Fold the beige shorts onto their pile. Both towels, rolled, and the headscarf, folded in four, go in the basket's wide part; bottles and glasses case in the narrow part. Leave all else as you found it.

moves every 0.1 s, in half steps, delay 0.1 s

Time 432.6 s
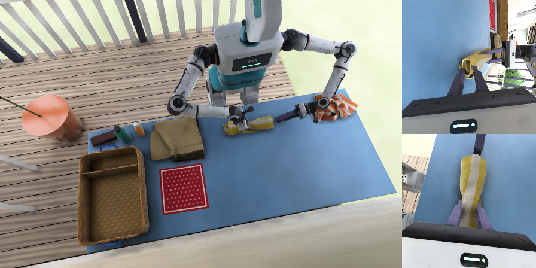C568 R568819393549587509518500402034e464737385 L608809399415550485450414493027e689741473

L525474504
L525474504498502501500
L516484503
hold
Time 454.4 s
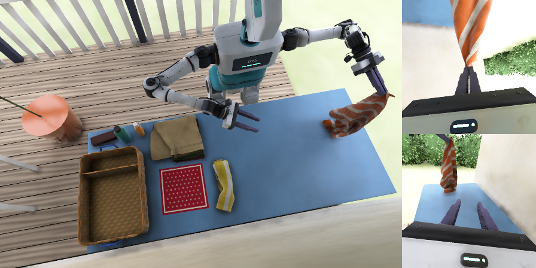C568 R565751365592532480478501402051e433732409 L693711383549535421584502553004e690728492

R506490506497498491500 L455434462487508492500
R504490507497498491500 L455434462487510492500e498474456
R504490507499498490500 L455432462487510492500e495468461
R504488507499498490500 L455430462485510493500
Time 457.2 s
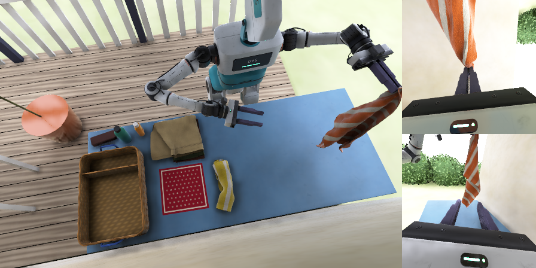C568 R568744369598509483483500401051e433743411 L661665357531500405595500531004e684711463

R485500493500496500500 L467508503498530501500
R485500493500496500500 L465508503498530501500
R484500491500496500500 L465510503500530500500
R484500491500494500500 L463508504500528500500
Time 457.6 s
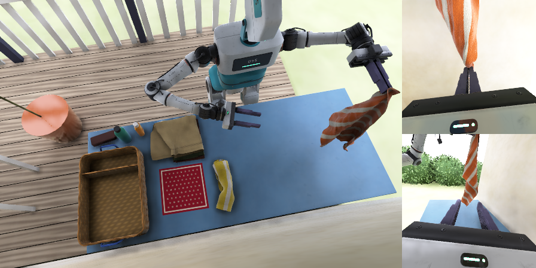C568 R564744367599509486486500401051e432746412 L654667358509500400600500509004e687715468

R485500493 L465508503500528500500
R485500493500496500500 L465508503500530500500
R484500491500496500500 L466508505500530500500
R484500491500494500500 L464508506500528500500
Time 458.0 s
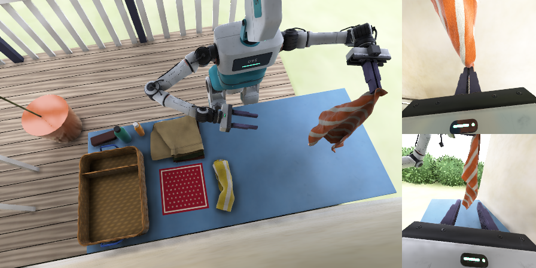C568 R561744366599509490490500401051e432747414 L646669359488500401599500488004e688719471

R485500493 L464508506500528500500
R485500493500496500500 L466508505500530500500
R485500493500496500500 L467508507500530500500
R484500491499496498500 L466510505500528500500
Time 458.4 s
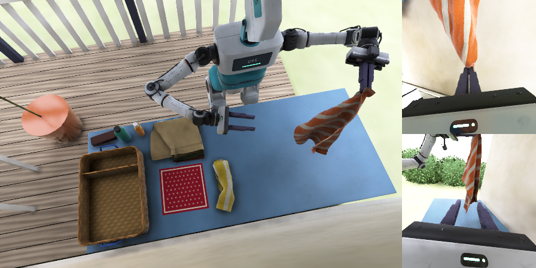C568 R557744364599509493493500400051e431748414 L639671360466500406594500466004e688721472

R485500493499494498500 L464510506500528500500
R485500493500494500500 L465508508500530500500
R487500492 L463506509500530500500e499504490
R487500494500496500500 L462506511500532500500
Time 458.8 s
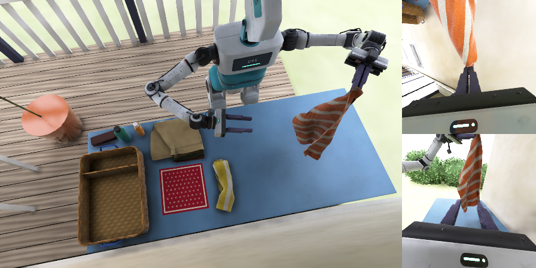C568 R554744362600509497497500400051e431749414 L631673362447500415585501447004e688723470

R487500494500496500500 L462506511500532500500
R488500496500496500500 L463508510500532500500
R488500496500494500500 L463506510498532501490
R487500494 L462506511498532501500
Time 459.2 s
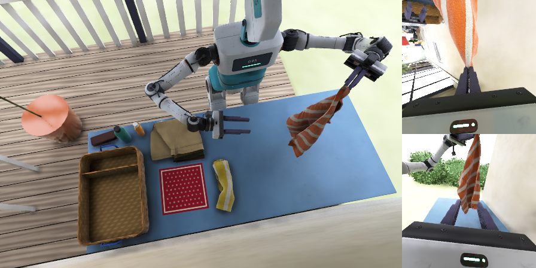C568 R551744361600508501501500400051e432749414 L623674364428500431569500428004e687725464

R487500494500496500500 L462506511500530500500
R488500496500496500500 L464506512500530500500
R488500496500496500500 L465506514500532500500
R489500493500494500500 L465506514500532500500
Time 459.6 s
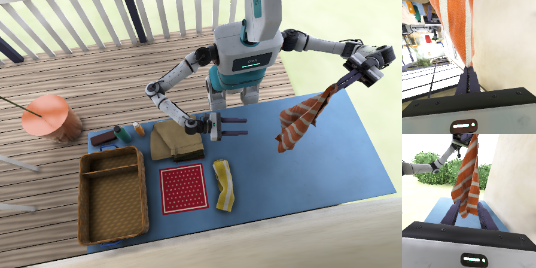C568 R548744360600508504504500400051e432749413 L615676367414500450550500414003e684727454

R489500493 L464506512500532500500e475514445
R488500496500496500500e501492496 L466506512500532500500e472516438
R486500496501496502500 L467506514500532500500e467514441
R488498496500496500500 L470506512500528500500e467510446
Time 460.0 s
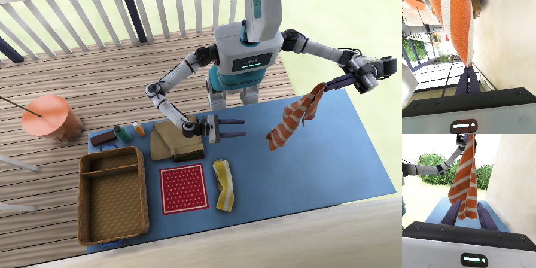C568 R546744359599509507507500400051e433749412 L607677370404500472528500404003e678730442

L481506506500518500500e478508467
R499500498500498500500e503502497 Le491504486
hold
R500502500
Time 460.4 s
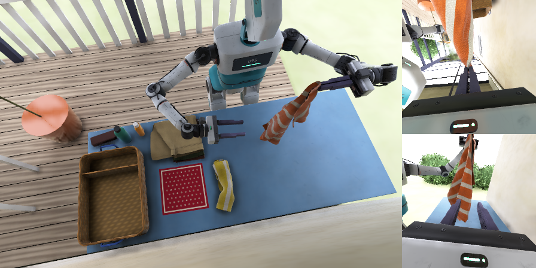C568 R545744358599509509509500400051e433749412 L605678371402500479521500402003e675731437

hold
hold
hold
hold
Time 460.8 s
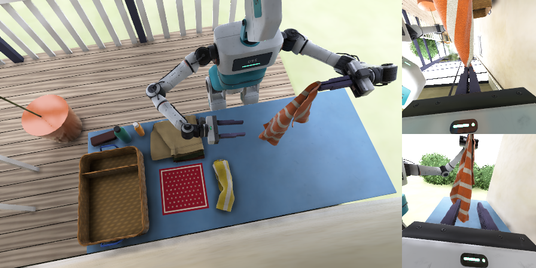C568 R545744358599509509509500400051e433749412 L605678371402500479521500402003e675731437

hold
hold
hold
hold
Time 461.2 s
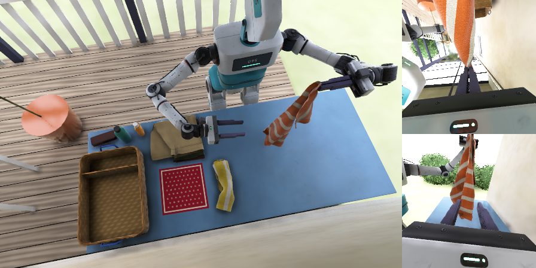C568 R545744358599509509509500400051e433749412 L605678371402500479521500402003e675731437

hold
hold
hold
hold
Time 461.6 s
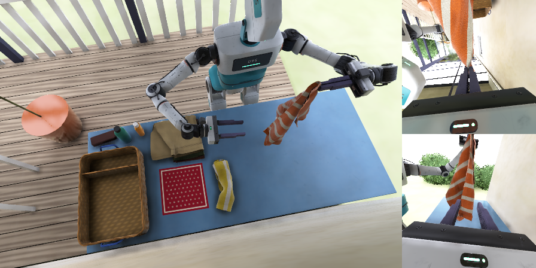C568 R545744358599509509509500400051e433749412 L605678371402500479521500402003e675731437

hold
R515496507501490497487 L492504520500506500500e499510498
R532494512502478493500 L485506537500510500500e499524496
R539494516503472490500 L485508541501510502500e501524502
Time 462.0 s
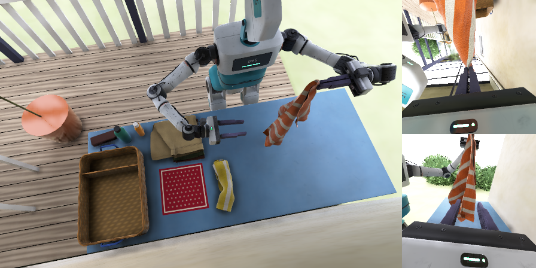C568 R548744359598506517517500401051e437751407 L603678375402500482518500402003e675733437

R537494515503474490500 L485510541501512502500e500522500
R537494515503474490500 L483508544500512500500e493526492
R537494515504474492500 L483508542500512500500e494524494
R535494516504474492500 L485510541500512500500
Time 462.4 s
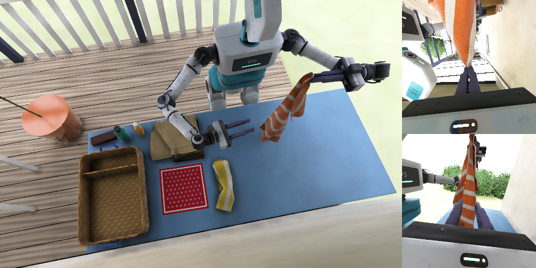C568 R556742363593499537537501407038e449756397 L599680384400500490510500400003e675739437

R535494516503474490500 L485510543500512500500
R534494514503474490500 L485508543500512500500e494522496
R532494512502476493500 L486508539500512500500e490522491
R520496508501486496500 L491506522500508500500
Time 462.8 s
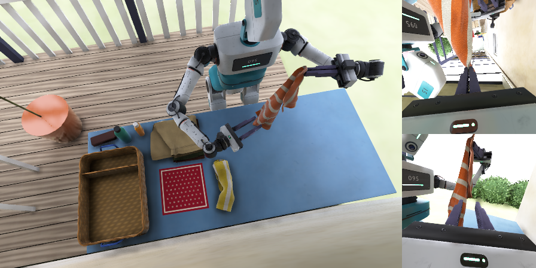C568 R564741366584492554555500416038e464758389 L596682393400500499501500400003e674743437

hold
L497498503
hold
hold
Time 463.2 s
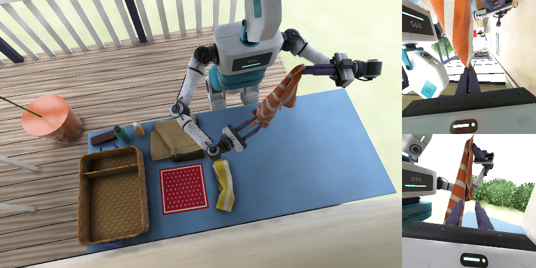C568 R564741366582491556556500417038e465758389 L596683394400500500500500400003e674743437

hold
hold
hold
hold
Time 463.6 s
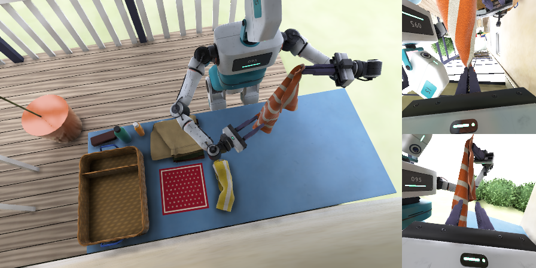C568 R564741366583491556556500417038e465758389 L596683394400500500500500400003e674743437

hold
hold
hold
hold
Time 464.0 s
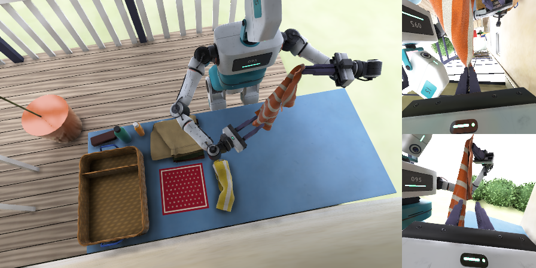C568 R564741366583491556556500417038e465758389 L596683394400500500500500400003e674743437

hold
hold
hold
hold
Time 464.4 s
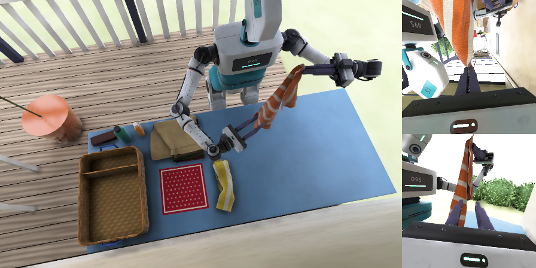C568 R564741366583491556556500417038e465758389 L596683394400500500500500400003e674743437

hold
hold
hold
hold
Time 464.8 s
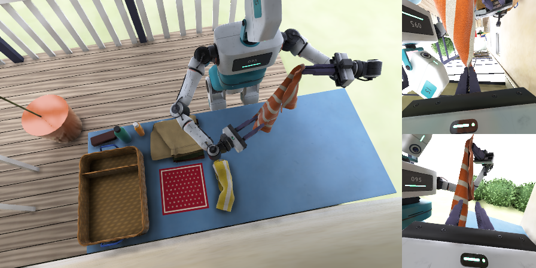C568 R564741366583491556556500417038e465758389 L596683394400500500500500400003e674743437

hold
hold
hold
hold
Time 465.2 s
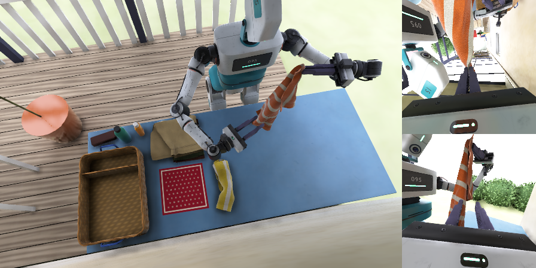C568 R564741366583491556556500417038e465758389 L596683394400500500500500400003e674743437

hold
hold
hold
hold
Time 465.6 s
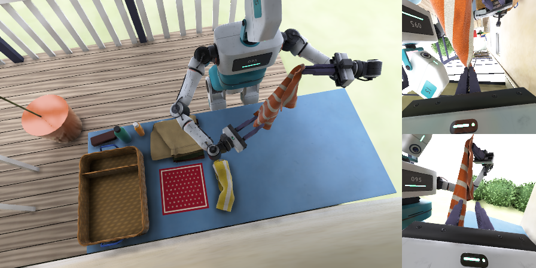C568 R564741366583491556556500417038e465758389 L596683394400500500500500400003e674743437

hold
hold
hold
hold
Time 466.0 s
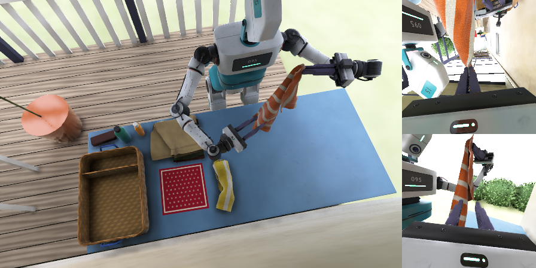C568 R564741366583491556556500417038e465758389 L596683394400500500500500400003e674743437

hold
hold
hold
hold
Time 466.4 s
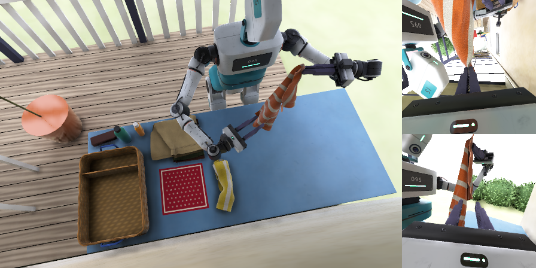C568 R564741366583491556556500417038e465758389 L596683394400500500500500400003e674743437

hold
hold
hold
hold
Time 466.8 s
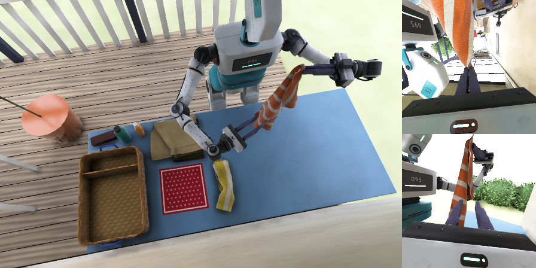C568 R564741366583491556556500417038e465758389 L596683394400500500500500400003e674743437

hold
hold
hold
hold
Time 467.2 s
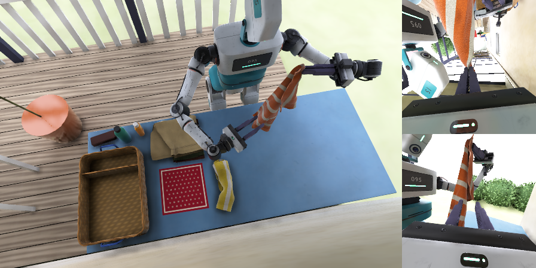C568 R564741366583491556556500417038e465758389 L596683394400500500500500400003e674743437

hold
R514498504502496499492
R527496505502492499500
R532496508501490497500 L502500499
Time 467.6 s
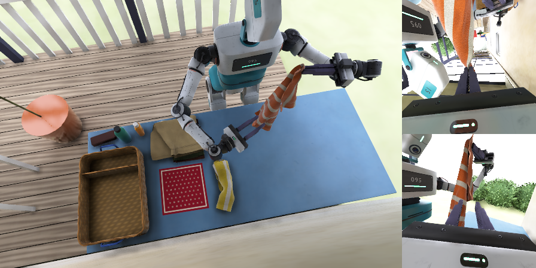C568 R567741367581491558558500419038e469758387 L596683394400500500500500400003e674743437

R530496509501490497500
R530496507502490499500
R532496506502490499500
R532496508501490497500
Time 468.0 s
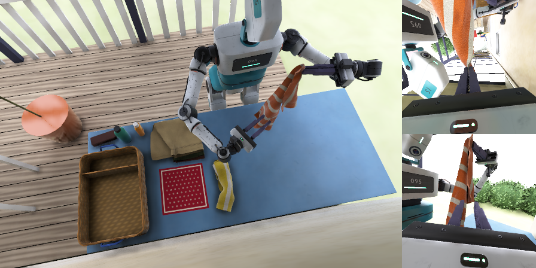C568 R574740369576489564565501424030e478758384 L596683394400500500500500400003e674743437

R530496509501490497500
R525496512
R523496518
R520496521
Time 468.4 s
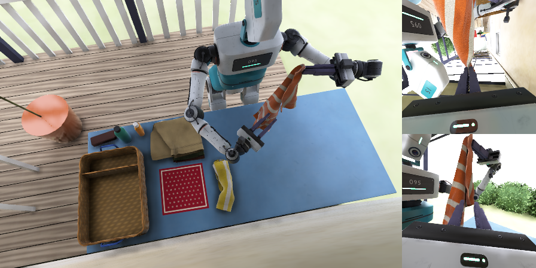C568 R580739371573488568568500427030e484758383 L596683394400500500500500400003e674743437

R519498519
R521498518
R521496518
R512498511
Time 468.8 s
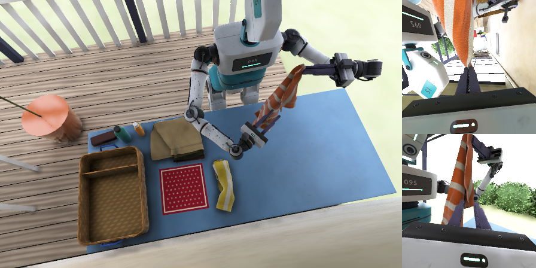C568 R585738376573488568568500427030e484759383 L596683394400500500500500400003e674743437

R503500503
hold
hold
hold
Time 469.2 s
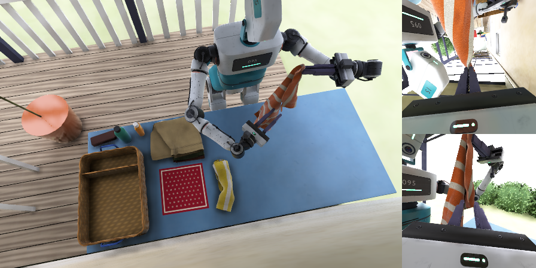C568 R585738376573488568568500427030e484759383 L596683394400500500500500400003e674743437

hold
hold
hold
hold
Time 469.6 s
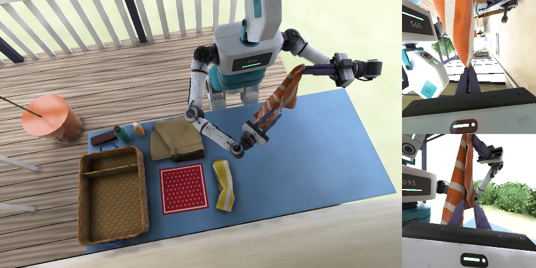C568 R585738376573488568568500427030e484759383 L596683394400500500500500400003e674743437

hold
hold
hold
hold
